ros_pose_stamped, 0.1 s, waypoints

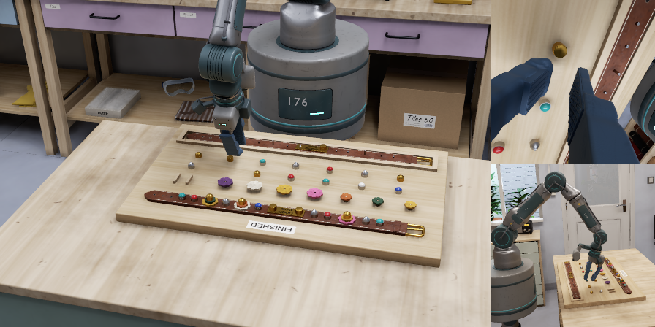R 449 -147 73, -33 6 -94, -93 15 33, 22. Camera 1890 63 888, -85 -11 -51, -11 99 -3
pose: {position: {x: 0.4485, y: -0.1473, z: 0.0734}, orientation: {x: 0.639, y: -0.751, z: -0.133, w: 0.105}}
gripper: {position: 0.0219}

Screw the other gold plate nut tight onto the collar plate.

pose: {position: {x: 0.4521, y: -0.1586, z: 0.0661}, orientation: {x: 0.641, y: -0.748, z: -0.133, w: 0.111}}
